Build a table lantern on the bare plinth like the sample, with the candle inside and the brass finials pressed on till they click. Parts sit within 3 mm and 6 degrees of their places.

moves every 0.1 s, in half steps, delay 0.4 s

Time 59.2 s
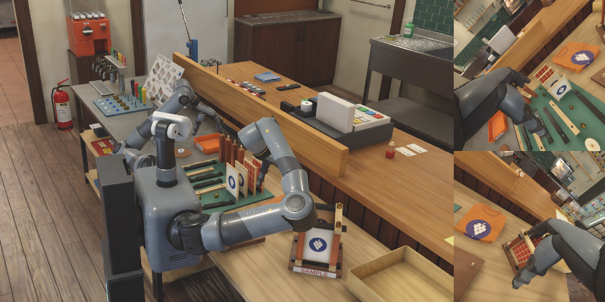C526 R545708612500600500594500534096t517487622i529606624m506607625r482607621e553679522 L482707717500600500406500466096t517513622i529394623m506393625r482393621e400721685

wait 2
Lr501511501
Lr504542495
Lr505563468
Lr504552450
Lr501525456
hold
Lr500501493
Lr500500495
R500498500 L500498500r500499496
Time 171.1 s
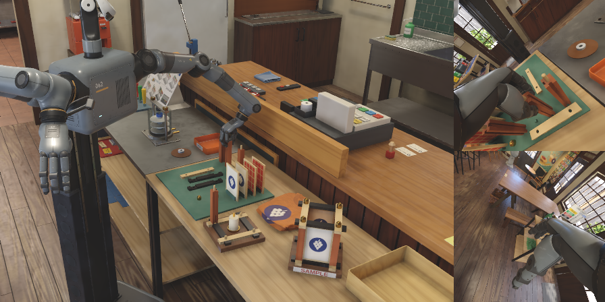C526 R403648509500600500518500402096t517487622i529606623m506607625r482607621e315600567 L506751776499600499589501546021t517475624i525436625m506437625r487459566e470646756

Lm500507497r500500497
hold
Lr500500497
hold
hold
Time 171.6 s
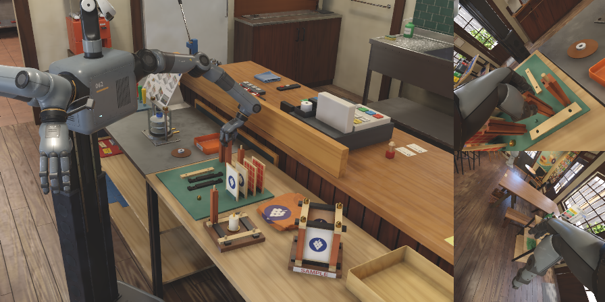C526 R403647509500600500518500402096t517487622i529606623m506607625r482607621e315600567 L506751776499600499589501546018t517472623i525437625m506437624r487459563e470646756

L498484501r500499498
L500464500
L500438496
L499416485r500499498
L499406465
L498406445
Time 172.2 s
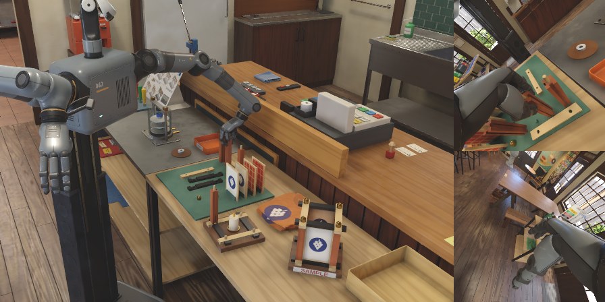C526 R403648509500600500518500402096t517487622i529606623m506607625r482607621e315600567 L506748776499600500589501546018t517472623i525437625m506437624r487459558e470645756

L499418429
L499432416498502501500
L500446404
L500456400
L500466395498502501500
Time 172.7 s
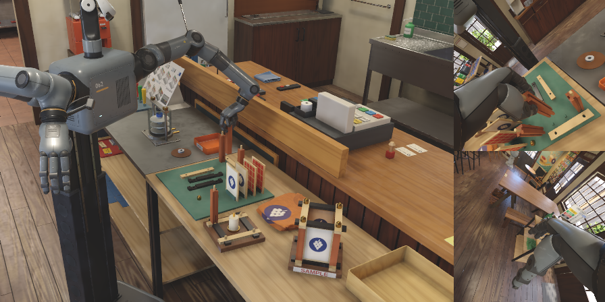C526 R403647509500600500518500402096t517487622i529606623m506607625r482607621e315600567 L506725768500600500589500546018t517472623i525437625m506437624r486458556e463624763

L501472393
L500478391500502500500
L499480389
L499480389498502501500
L501480393498502501500
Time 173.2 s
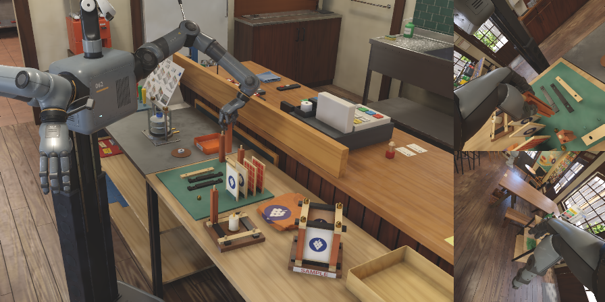C526 R403647509500600500518500402096t517487622i529606623m506607625r482607621e315600567 L505712741500600500590500544018t517472623i525437625m506437624r486458556e459614765

L501480393
L500480391500502500500
L498480392e540518467
L498480392498502501500
L500478391
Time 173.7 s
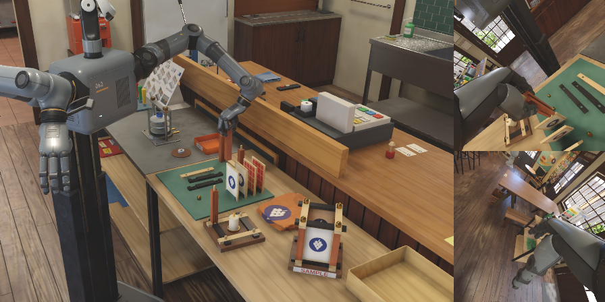C526 R403648509500600500518500402096t517487622i529606623m506607625r482607621e315600567 L505707714500600500590500543018t517472623i525437625m506437624r486458556e464617762

L500480391500502500500
L501480393
L500480391499502498500e543520439
L501480393499502498500e541516433
L498482392e538516428
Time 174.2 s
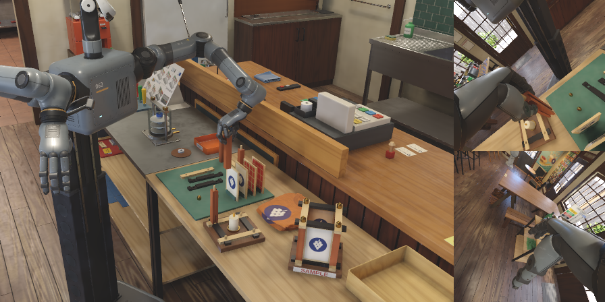C526 R403647509500600500518500402096t517487622i529606623m506607625r482607621e315600567 L504701681500600501591500541018t517472623i525437625m506437624r486458556e475623752

L497492390500502500500e536520418
L500504391e530524416
L501524397499502498500e524530413
Re500498500 L500546404e516534410
L501568420497502499500e507544419
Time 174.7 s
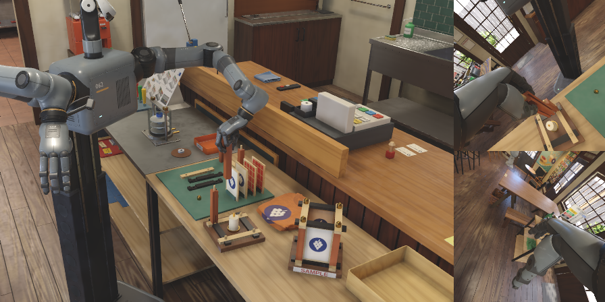C526 R403648509500600500518500402096t517487622i529606623m506607625r482607621e315600567 L504696651500600501592499539018t517472623i525437625m506437624r486458556e486629735

L500586436e500548427
L499600456e494550438
L501604470499500498500e488552448
L501606484e485552456
L501596493e483546466
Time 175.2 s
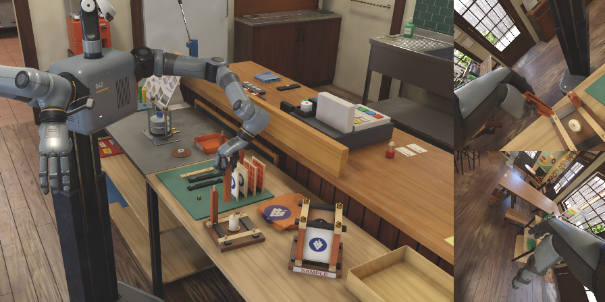C526 R403648509500600500518500402096t517487622i529606623m506607625r482607621e315600567 L503707625500600501593500537018t517472623i525437625m506437624r486458556e492638710

L500572500
L501544502
L501522502
hold
hold
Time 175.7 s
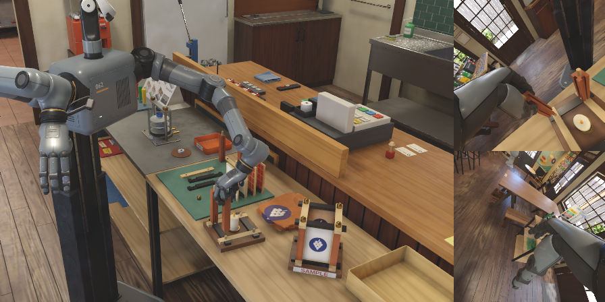C526 R403648509500600500518500402096t517487622i529606623m506607625r482607621e315600567 L503734618500600501593500537018t517472623i525437625m506437624r486458556e488652695

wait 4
L501500502
L499502503
L499504503503500501500
L501504502
L500506500
